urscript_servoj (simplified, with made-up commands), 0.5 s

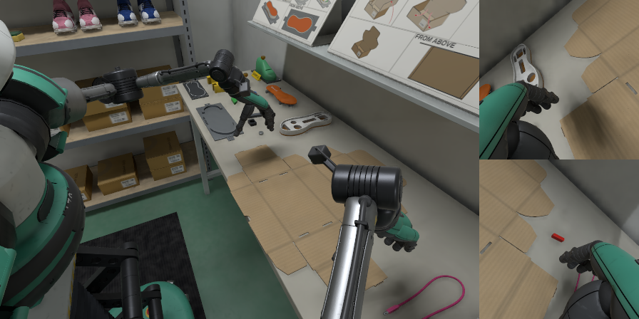R joints 78 48 -60 96 57 -81 39, 596 -213 945, -12 -2 -99, 99 3 -12, 96, tips 15 -12 123, 21 106 124, 4 106 125, -13 107 122, -28 104 102. L joints 75 52 -58 101 57 -83 44, 577 221 948, -11 -2 -99, -99 -3 11, 96, tips 15 12 123, 21 -106 124, 4 -106 125, -13 -107 122, -28 -104 102. Torso joints 220. Base. Camera 305 -367 1371, 27 72 -64, 92 -38 -4
right: servoj([1.3536, 0.8384, -1.0504, 1.6678, 0.9988, -1.4203, 0.6783])
right: rq_move(0)
right: set_thumb([0.015, -0.012, 0.123])
right: set_index([0.021, 0.106, 0.124])
right: set_middle([0.004, 0.106, 0.125])
right: set_ring([-0.013, 0.107, 0.122])
right: set_little([-0.028, 0.104, 0.102])
left: servoj([1.3085, 0.9010, -1.0080, 1.7633, 0.9904, -1.4474, 0.7722])
left: rq_move(0)
left: set_thumb([0.015, 0.012, 0.123])
left: set_index([0.021, -0.106, 0.124])
left: set_middle([0.004, -0.106, 0.125])
left: set_ring([-0.013, -0.107, 0.122])
left: set_little([-0.028, -0.104, 0.102])
set_torso([0.220])
set_base([0.000, 0.000, 0.0000])

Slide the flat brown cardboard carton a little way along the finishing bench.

right: servoj([1.3140, 0.7898, -1.0745, 1.5866, 0.9484, -1.3458, 0.6647])
left: servoj([1.2687, 0.8552, -1.0347, 1.6845, 0.9350, -1.3725, 0.7583])
set_base([0.000, 0.000, 0.0001])
